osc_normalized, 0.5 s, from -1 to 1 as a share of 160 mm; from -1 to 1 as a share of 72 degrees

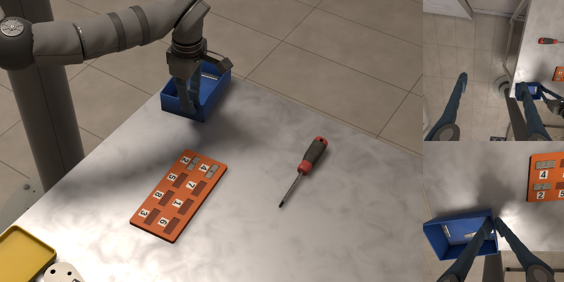R 491 142 846, 0 0 -100, 44 -90 0, 6. L 540 501 1102, 0 0 -100, 21 -98 0, 124. Camera 1371 -518 1886, -53 44 -73, 65 76 -2

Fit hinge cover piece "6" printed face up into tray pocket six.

[0.003, -0.082, 0.006, 0.000, 0.000, 0.000, 1.00, 0.000, 0.000, 0.000, 0.000, 0.000, 0.000, -1.00]
